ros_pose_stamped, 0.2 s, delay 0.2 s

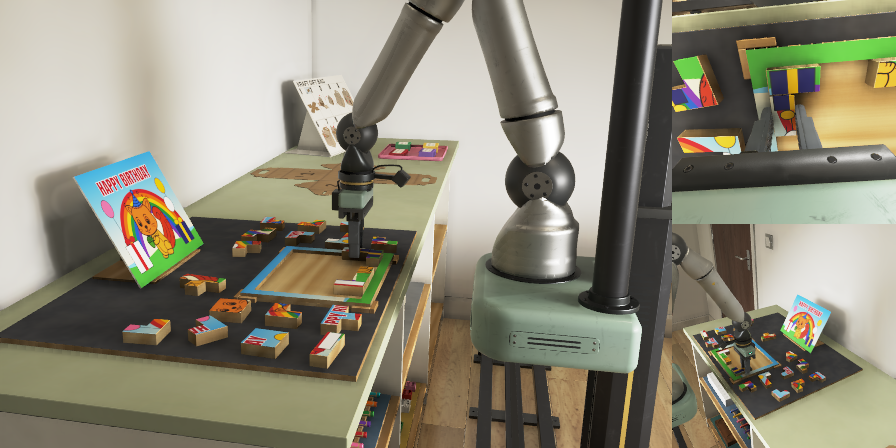R 368 -30 836, 0 0 -100, -1 100 0, 24. Camera 124 1250 1242, 21 -94 -26, -98 -22 0
pose: {position: {x: 0.3675, y: -0.0302, z: 0.8365}, orientation: {x: 0.003, y: -1.000, z: 0.002, w: 0.001}}
gripper: {position: 0.0241}

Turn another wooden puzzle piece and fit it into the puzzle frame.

pose: {position: {x: 0.3676, y: -0.0308, z: 0.8354}, orientation: {x: 0.003, y: -1.000, z: 0.002, w: 0.001}}
gripper: {position: 0.0341}
